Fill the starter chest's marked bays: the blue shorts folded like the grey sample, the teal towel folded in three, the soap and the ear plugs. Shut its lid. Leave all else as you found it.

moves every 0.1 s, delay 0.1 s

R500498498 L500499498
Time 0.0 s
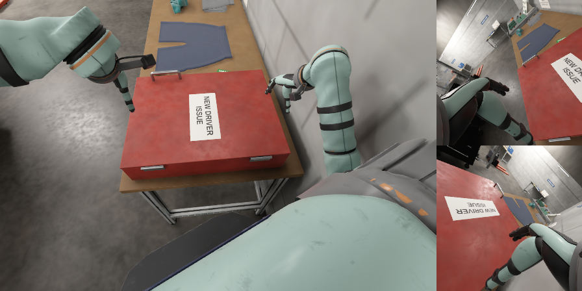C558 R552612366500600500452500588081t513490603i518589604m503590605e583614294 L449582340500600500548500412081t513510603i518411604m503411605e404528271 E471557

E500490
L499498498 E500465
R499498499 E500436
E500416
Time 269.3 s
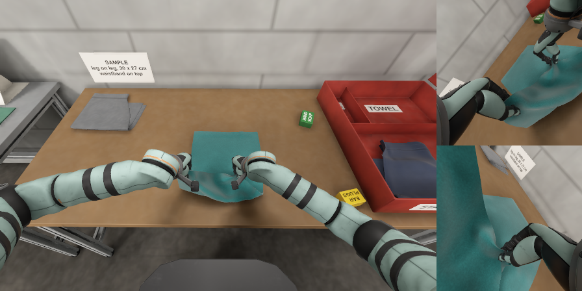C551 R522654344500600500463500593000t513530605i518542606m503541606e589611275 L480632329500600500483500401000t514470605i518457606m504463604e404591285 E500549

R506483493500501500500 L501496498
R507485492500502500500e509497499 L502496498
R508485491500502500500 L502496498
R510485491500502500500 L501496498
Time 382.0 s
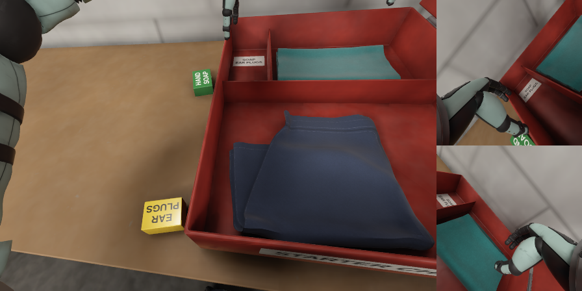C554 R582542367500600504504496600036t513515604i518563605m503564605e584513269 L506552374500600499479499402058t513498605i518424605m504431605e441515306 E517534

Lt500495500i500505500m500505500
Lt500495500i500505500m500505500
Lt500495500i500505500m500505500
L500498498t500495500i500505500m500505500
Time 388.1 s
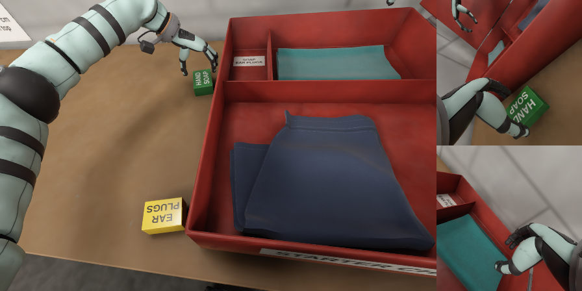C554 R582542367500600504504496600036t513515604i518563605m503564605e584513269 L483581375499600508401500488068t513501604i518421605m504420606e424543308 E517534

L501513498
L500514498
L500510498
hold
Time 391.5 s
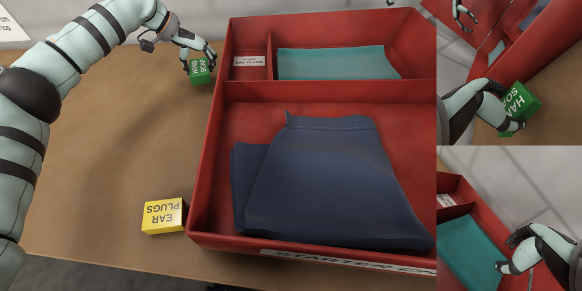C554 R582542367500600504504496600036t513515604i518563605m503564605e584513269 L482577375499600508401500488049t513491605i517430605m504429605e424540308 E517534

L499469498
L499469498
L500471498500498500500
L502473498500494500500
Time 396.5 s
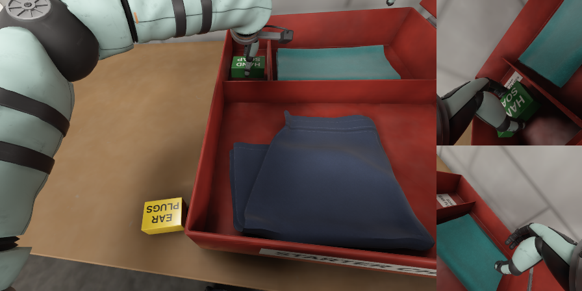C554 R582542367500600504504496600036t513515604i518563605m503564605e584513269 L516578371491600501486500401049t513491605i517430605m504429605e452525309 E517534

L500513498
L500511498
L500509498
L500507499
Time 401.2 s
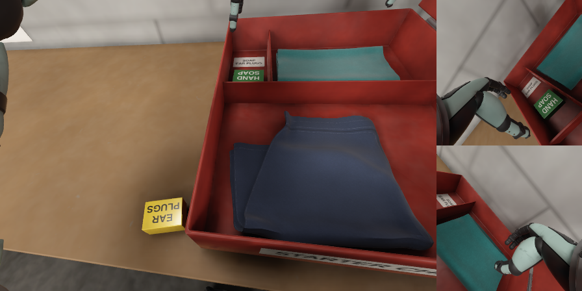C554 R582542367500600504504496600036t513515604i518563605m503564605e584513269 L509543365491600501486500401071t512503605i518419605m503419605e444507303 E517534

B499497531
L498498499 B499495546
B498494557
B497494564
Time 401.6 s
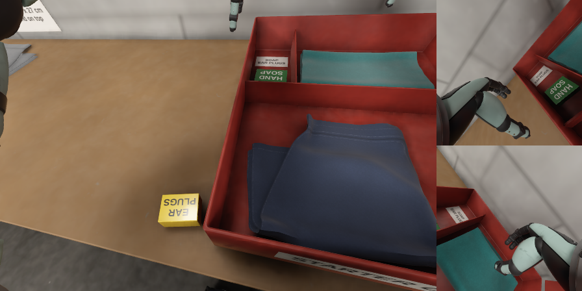C554 R582542367500600504504496600036t513515604i518563605m503564605e584513269 L509543365491600501486500401071t512503605i518419605m503419605e444507303 E517534

B497494567
B498494564
B498495558
B498496547
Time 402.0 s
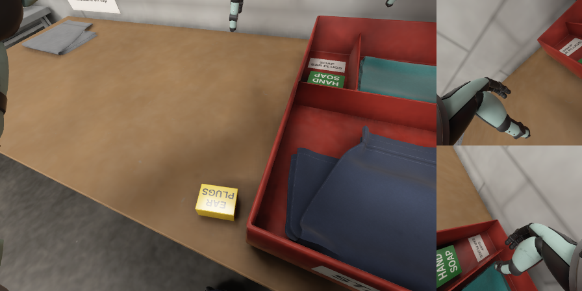C554 R582542367500600504504496600036t513515604i518563605m503564605e584513269 L509543365491600501485500401071t512503605i518419605m503419605e444507303 E517534

B499497533
B500498516
hold
hold
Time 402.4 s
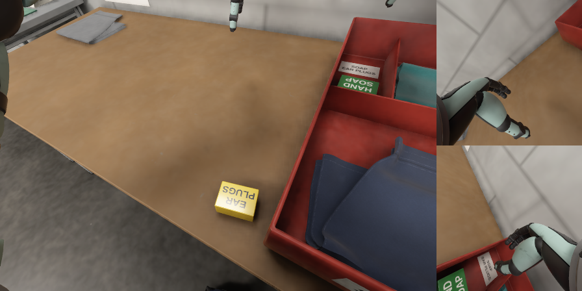C554 R582542367500600504504496600036t513515604i518563605m503564605e584513269 L509543365491600501485500401071t512503605i518419605m503419605e444507303 E517534

hold
hold
hold
hold
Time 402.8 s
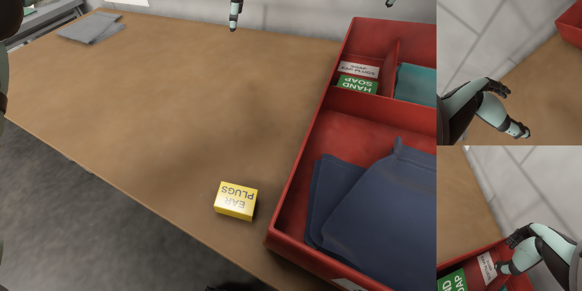C554 R582542367500600504504496600036t513515604i518563605m503564605e584513269 L509543365491600501486500401071t512503605i518419605m503419605e444507303 E517534

Re498511505
Re500515506
Re500514505
Re499515505
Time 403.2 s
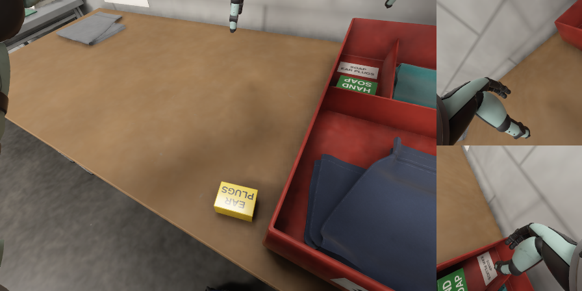C554 R582542367500600504504496600036t513515604i518563605m503564605e585517270 L509544365491600501486500401071t512503605i518419605m503419605e444507303 E517534

Rt500499500i500501500m500501500e497514506
R496499494t500494500i500506500m500506500
R492499488500501500500t500488500i500512500m500512500
R487498481500502500500t500485500i500515500m500515500
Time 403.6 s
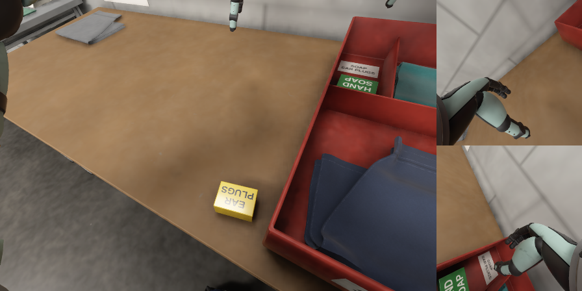C554 R580542365500600504505496600046t513510605i518569605m503569605e590519269 L509543365491600501486500401071t512503605i518419605m503419605e444507302 E517534

R483499476
R479499473499502500500
R477499471
R476498471499502501500
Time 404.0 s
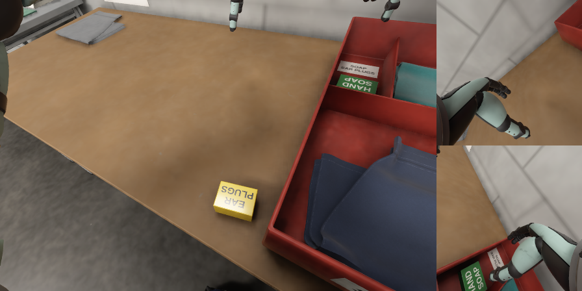C554 R573543356501600504508496600068t513499604i518580605m503580605e597517264 L509543365491600501486500401071t512503605i518419605m503419605e444507303 E517534

R476499471498503501500
R475499471498503501500
R475499471498503501500
R475499471
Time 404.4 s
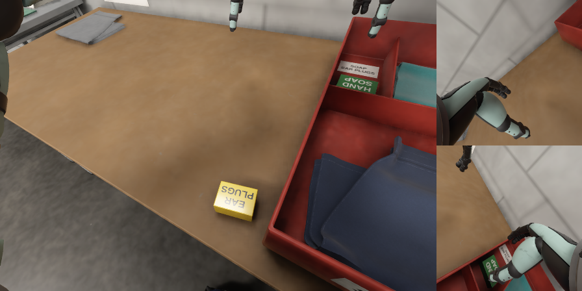C554 R561543342500600503513497599069t513499604i518580605m503580605e603512258 L509543365491600501486500401071t512503605i518419605m503419605e444507303 E517534

R475499472498502500500
R475499472498503500500
R475499472499503500500
R475499472499502500500
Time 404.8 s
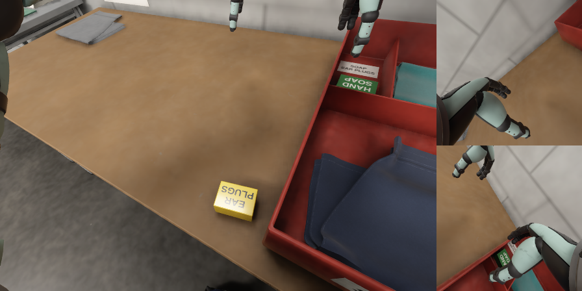C554 R551543330501600502516498599069t513499604i518580605m503580605e602507255 L509543365491600501486500401071t512503605i518419605m503419605e444507303 E517534

R475499473498502500500
R475500473498503500500
R474500473
R472501472500502501500
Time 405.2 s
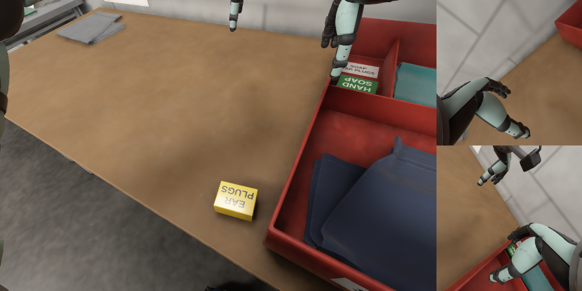C554 R541543320501600501520499598069t513499604i518580605m503580605e599503255 L509543365491600501486500401071t512503605i518419605m503419605e444507303 E517534

R471502471500502501500
R470503470499502500500
R469505470499502500500
R469506471499502500500
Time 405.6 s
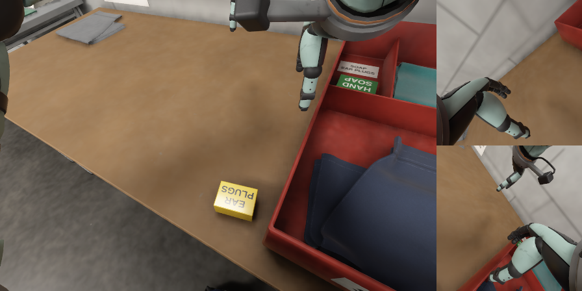C554 R526546306500600501523499597069t513499604i518580605m503580605e590495254 L509543365491600501486500401071t512503605i518419605m503419605e444507303 E517534

R471507472500502500500
R473508474500502500500
R475509476499502500500e477495506
R478510479499502500500
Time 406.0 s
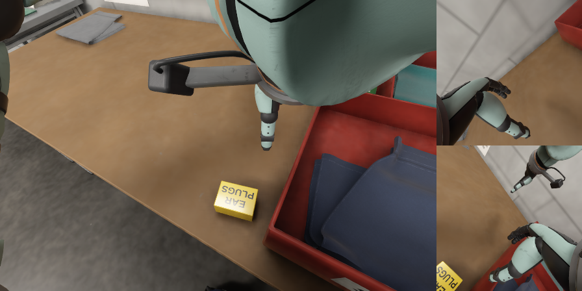C554 R514550294501600500527499596069t513499604i518580605m503580605e579489255 L509543365491600501486500401071t512503605i518419605m503419605e445507303 E517534

R482511482500502500500
R486514484
R489518486
R491523488
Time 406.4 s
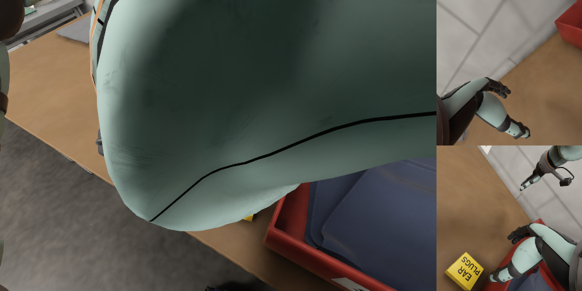C554 R508557287501600501528499596069t513499604i518580605m503580605e571488256 L509543365491600501486500401071t512503605i518419605m503419605e445507303 E517534

R492530490
R494532493
R496530494
R498524495
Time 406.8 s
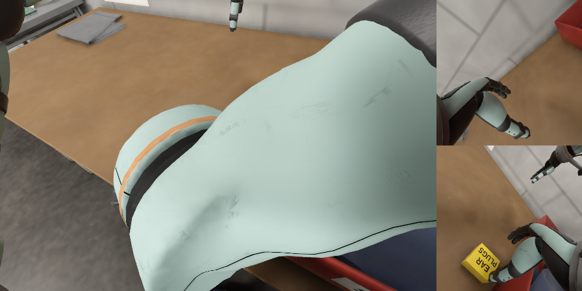C554 R505569285501600500528499596069t513499604i518580605m503580605e565490260 L509543365491600501486500401071t512503605i518419605m503419605e445507303 E517534

R499518497e496514512
R500510498
hold
hold
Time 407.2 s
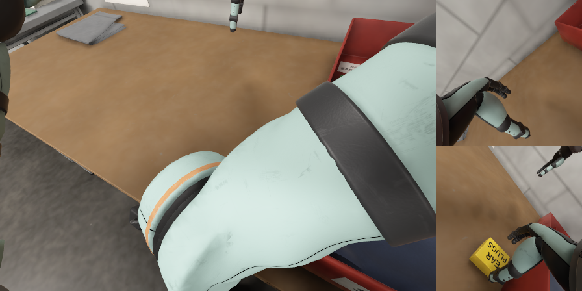C554 R505577284501600500528499596069t513499604i518580605m503580605e561495264 L509544365491600501486500401071t512503605i518419605m503419605e445508303 E517534

R500499499
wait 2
R500501499
R501505499
R501509499
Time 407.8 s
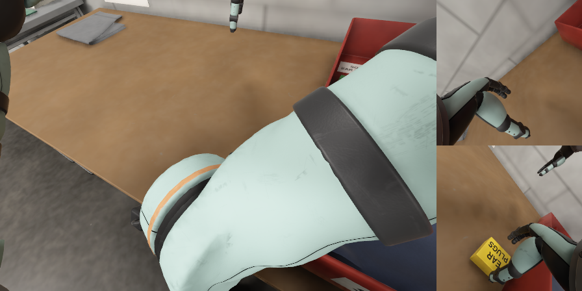C554 R504578284501600500528500596069t513499604i518580605m503580605e561496264 L509544365491600501486500401071t512503605i518419605m503419605e445508303 E517534

R500511499
R500512500
R500512500
R501511499
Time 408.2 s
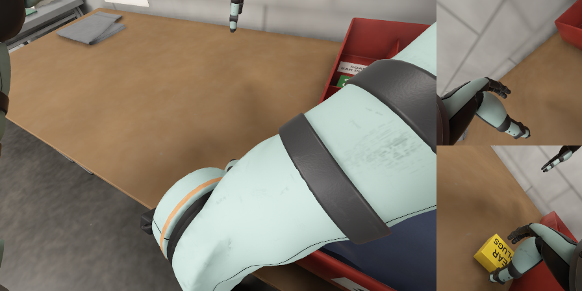C554 R504584284501600500528500596069t513499604i518580605m503580605e559499267 L509544365491600501486500401071t512503605i518419605m503419605e445508303 E517534

R501510499
R500507499
R500504499
hold
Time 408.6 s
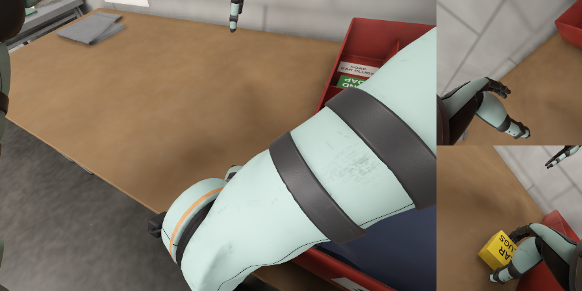C554 R504588284501600500528499596069t513499604i518580605m503580605e558502268 L509544365491600501486500401071t512503605i518419605m503419605e445508303 E517534

R501499499
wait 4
R500499500
R500498501
hold
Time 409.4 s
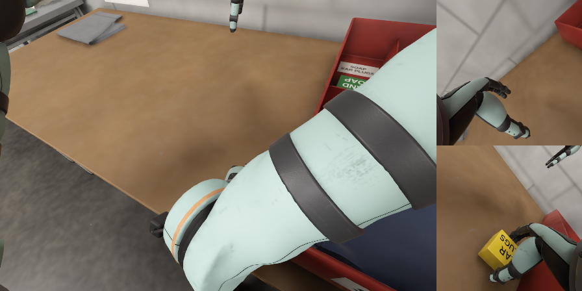C554 R505589285501600500528500596069t513499604i518580605m503580605e558502269 L509544365491600501486500401071t512503605i518419605m503419605e445508303 E517534

hold
R501499499
hold
Rt500505500i500495500m500495500
hold
Rt500505500i500495500m500495500
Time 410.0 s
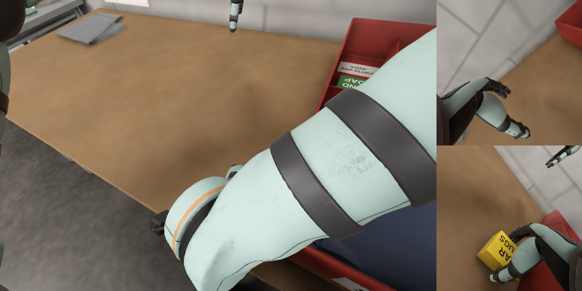C554 R505588285501600500528500596064t513501604i518577605m503578605e558502269 L509544365491600501486500401071t512503605i518419605m503419605e445508303 E517534

Rt500505500i500495500m500495500
Rt500505500i500495500m500495500
Rt500505500i500495500m500495500
Rt500505500i500495500m500495500
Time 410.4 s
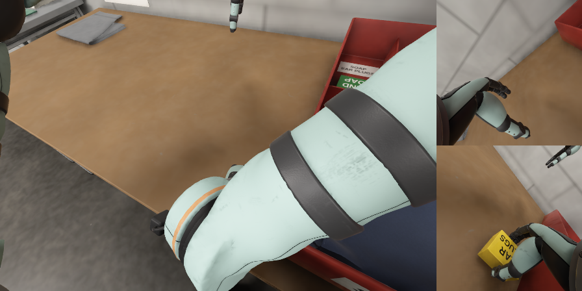C554 R505588285501600500528500596052t513506604i518571605m503572605e558502269 L509544365491600501486500401071t512503605i518419605m503419605e445508303 E517534

Rt500505500i500495500m500495500
Rt499500500i500498500m500495500
Rt500505500i500497500m500499500
Rt501515498i500492499m500497499
Rt502525496i500486498m500495499
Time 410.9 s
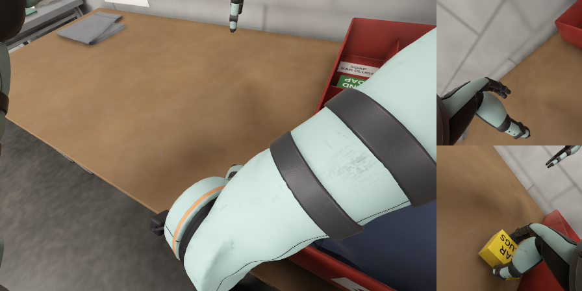C554 R505588285501600500528500596047t513508604i518568605m503568605e558502269 L509544365491600501486500401071t512503605i518419605m503419605e445508303 E517534

Rt502526495i500485497m500493498
Rt502526495i499483497m500490498
Ri499482497
Ri499483497
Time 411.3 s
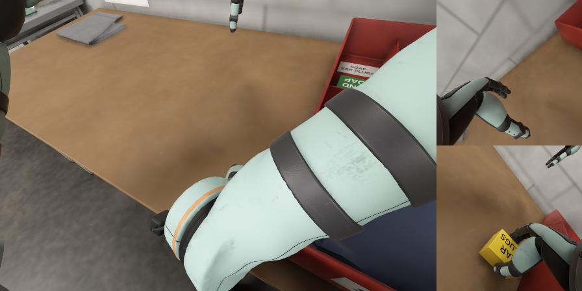C554 R505588285501600500528500596044t513511604i518567605m503567605e558502269 L509544365491600501486500401071t512503605i518419605m503419605e445508303 E517534

hold
R500495499
R500490499
R500486498
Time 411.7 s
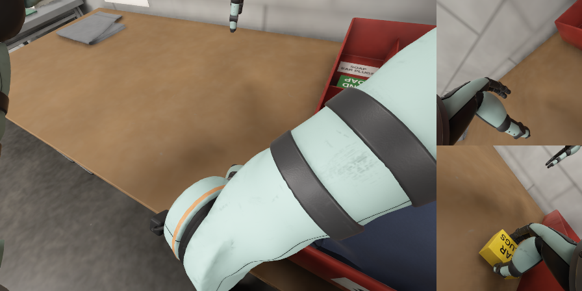C554 R505587285501600500528500596044t513511605i517567605m503567605e559501268 L509544365491600501486500401071t512503605i518419605m503419605e445508303 E517534

R500485498
R500485499
R501486499
R501489499
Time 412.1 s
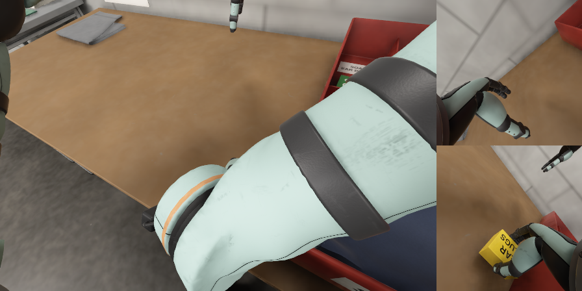C554 R505581285501600500528499596044t513511605i517567605m503567605e560497265 L509544365491600501486500401071t512503605i518419605m503419605e445508303 E517534

R500494499e506503502
R500497499
hold
hold
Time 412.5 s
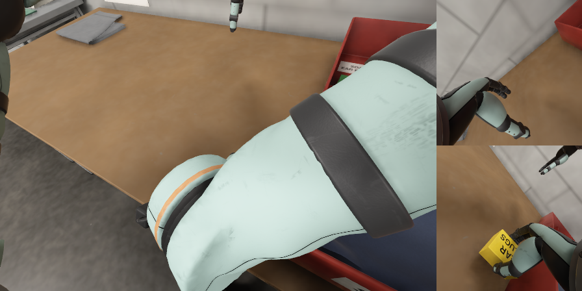C554 R505579285501600500528500596044t513511605i517567605m503567605e561497265 L509543365491600501486500401071t512503605i518419605m503419605e445507303 E517534

R500491499
R500482499
R501474499t501526494
R501468499
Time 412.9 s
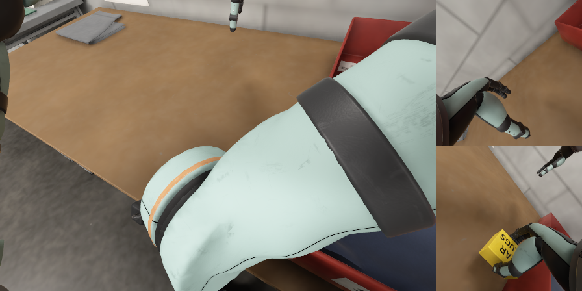C554 R505574285501600500528500596044t513511605i517567605m503567605e563493262 L509543365491600501486500401071t512503605i518419605m503419605e445507303 E517534

R501468500
R502470501
R503474503
R505479505
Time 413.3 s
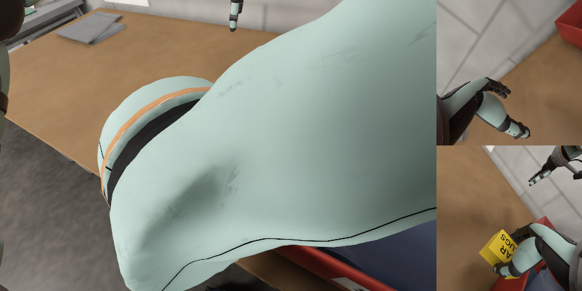C554 R505561286501600500528499596043t513511604i517567605m503567605e567488257 L509543365491600501486500401071t512503605i518419605m503419605e445508303 E517534

R512483511
R519485517e524509502
R524487521
R527490524
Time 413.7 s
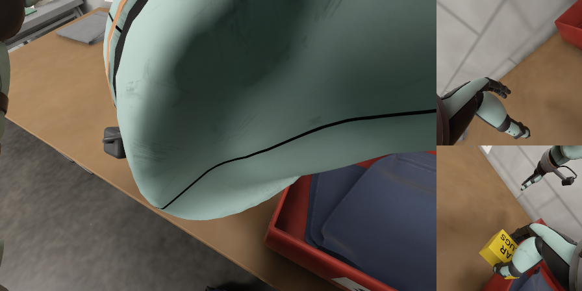C554 R511554292501600500528500596043t513511604i517567605m503567605e577489256 L509543365491600501486500401071t512503605i518419605m503419605e445508303 E517534

R527493524
R526495524500501500500
R525496522
R523498521501501500500
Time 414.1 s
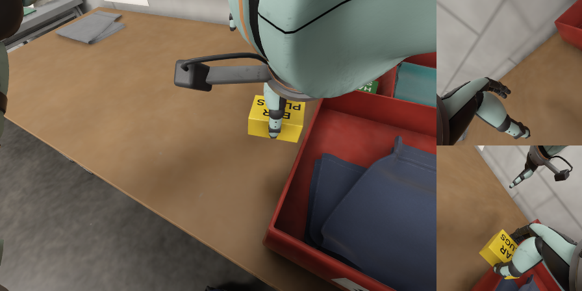C554 R523552303500600499529500596043t513511604i517567605m503567605e587495256 L509543365491600501486500401071t512503605i518419605m503419605e444507303 E517534

R523499520
R523499520
R523498521501501499500
R523499521
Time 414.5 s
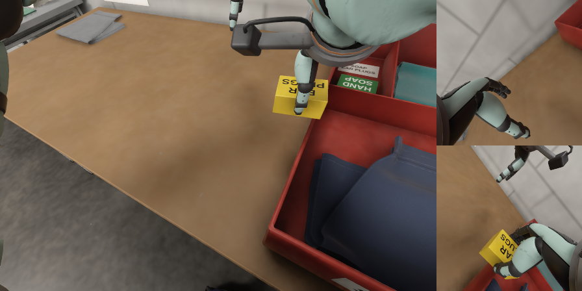C554 R533552313500600500529500596043t513511604i517567605m503567605e593500256 L509543365491600501486500401071t512503605i518419605m503419605e444507303 E517534

R524499520501501500500
R524498520
R524498521
R524499521501501499500
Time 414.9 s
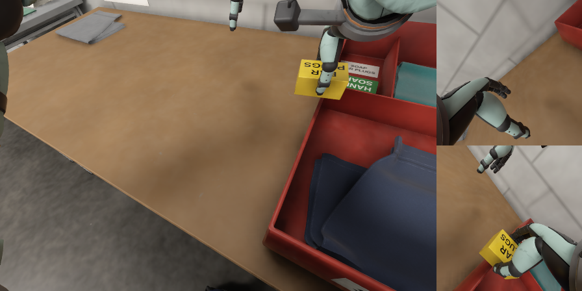C554 R544552323501600500531499595043t513511604i517567605m503567605e599505257 L509543365491600501486500401071t512503605i518419605m503419605e444507303 E517534

R523499521
R523498521502501500500
R524499520
R524499520
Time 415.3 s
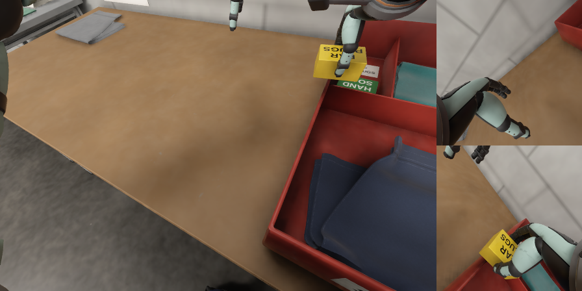C554 R554552333501600501532498595043t513511604i517567605m503567605e601509257 L509543365491600501486500401071t512503605i518419605m503419605e444507303 E517534

R523499521
R523498521501501499500t500525494
R523499521
R523499521501501500500
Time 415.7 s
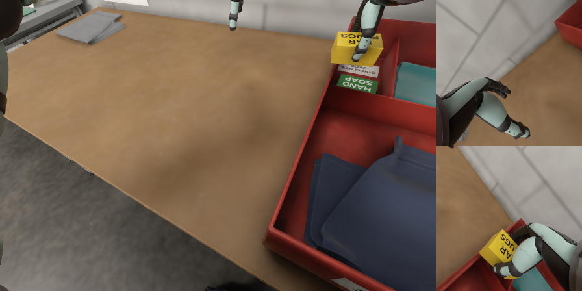C554 R565552343502600502533498595043t512511604i517567605m503567605e602514259 L509543365491600501486500401071t512503605i518419605m503419605e444507303 E517534

R522499521
R522499520501501499500
R522498520502501499500
R522499521
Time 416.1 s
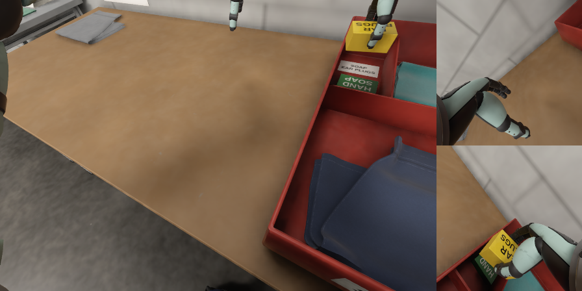C554 R575552353502600502534498594043t511511604i517567605m503567605e600518263 L509543365491600501486500401071t512503605i518419605m503419605e444507303 E517534

R522500522
R523502523501501500500
R523505524
R522508522501501499500t503526495
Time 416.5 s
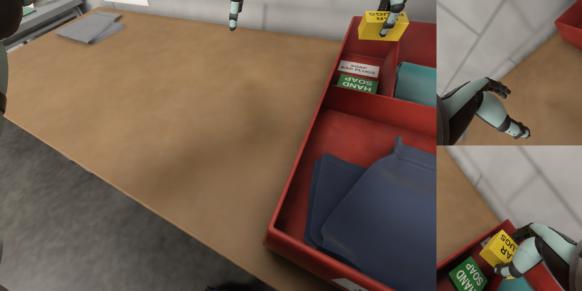C554 R586554364501600502535497594044t511511604i517567605m503567605e593523269 L509543365491600501486500401071t512503605i518419605m503419605e444507303 E517534

R516512517
R510515512
R505518507501501499500
R502520502
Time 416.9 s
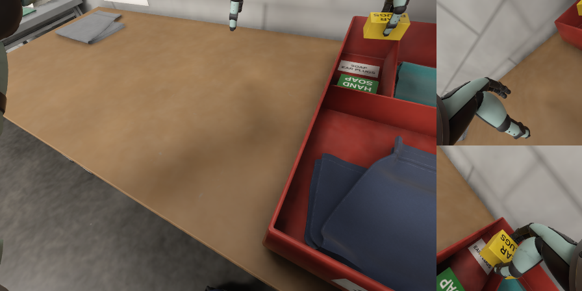C554 R593560371502600502535497594044t512511604i517567605m503567605e583529275 L509543365491600501486500401071t512503605i518419605m503419605e444507302 E517534

R500517499
R499513498501500500500
R498506497
R499501496
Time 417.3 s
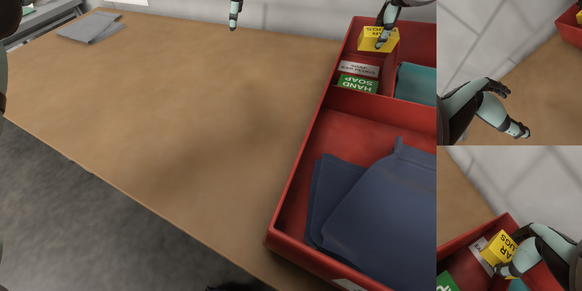C554 R593568373502600503536496593044t512511604i517567605m503567605e584532275 L509543365491600501486500401071t512503605i518419605m503419605e444507302 E517534

hold
hold
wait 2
R499501496
R499505496
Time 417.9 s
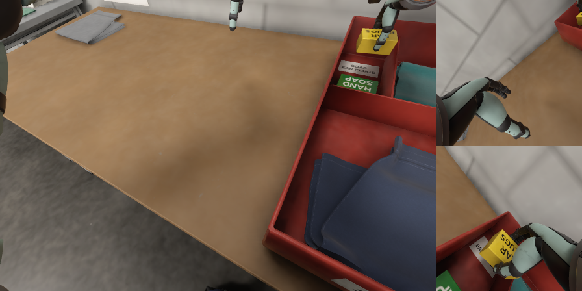C554 R593568373502600503536496593044t512511604i517567605m503567605e585532275 L509543365491600501486500401071t512503605i518419605m503419605e444507303 E517534

R499508496
R499510496
R499512496499500501500
R499513496
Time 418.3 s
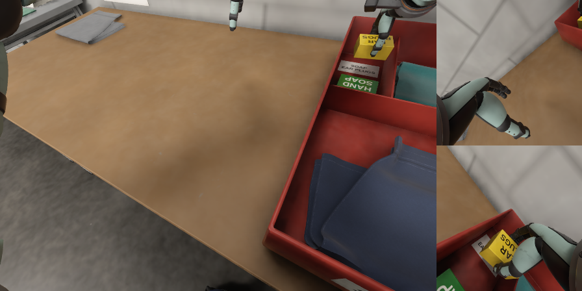C554 R593573373502600503536497593044t512511604i517567605m503567605e586535275 L509543365491600501486500401071t512503605i518419605m503419605e444507303 E517534

R498513496
R499513496
R499513496
R499513497499500501500
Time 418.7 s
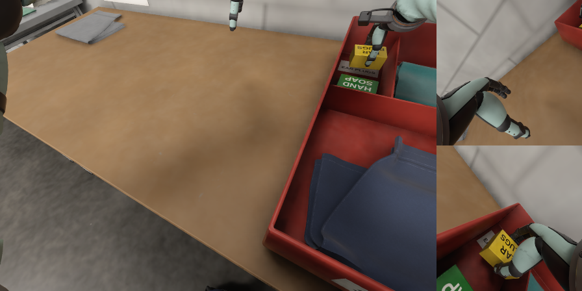C554 R593579372501600502536498593044t512511604i517567605m503567605e587538274 L509543365491600501486500401071t512503605i518419605m503419605e444507303 E517534

R499511497
R498510496
R498507496
R499503496
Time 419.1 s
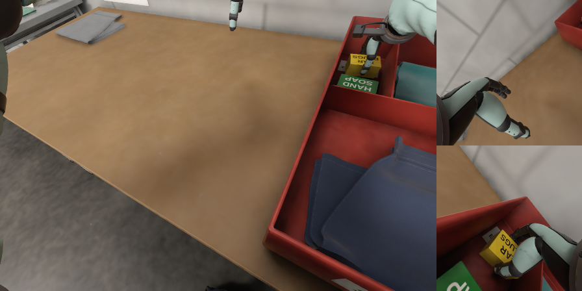C554 R593585372501600501536499593044t512511604i517567605m503567605e586541275 L509543365491600501486500401071t512503605i518419605m503419605e444507302 E517534

R499500496
hold
hold
R499499497
Rt503520497i500487498m500493499
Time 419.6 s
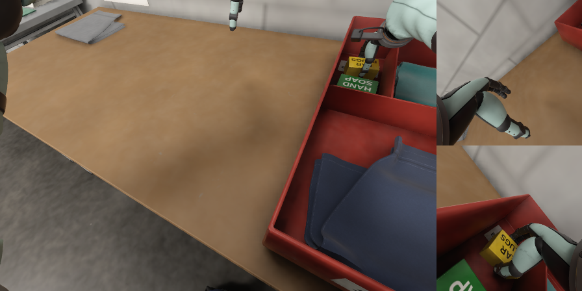C554 R593586372501600501536499593044t512511604i517567605m503567605e586541275 L509543365491600501486500401071t512503605i518419605m503419605e444507303 E517534

Rt501507500i500496500m500498500
Rt500499500i500501500m500501500
Rt500499500i500501500m500501500
Rt500499500i500502500m500502500
Rt500499500i500502500m500502500
Rt500494500i500506500m500506500
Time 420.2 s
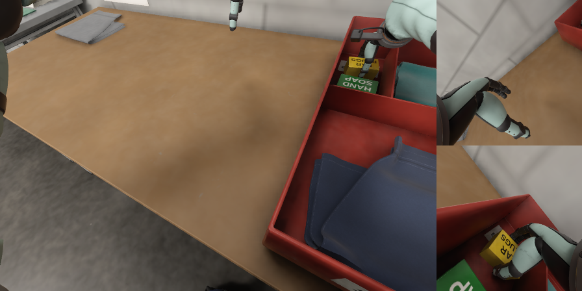C554 R593586372501600501536499593049t512508605i517570605m503570605e586541275 L509543365491600501486500401071t512503605i518419605m503419605e444507303 E517534

Rt500491499i500509500m500509500
Rt500493500i500506500m500506500
Rt501497500
Rt501500500
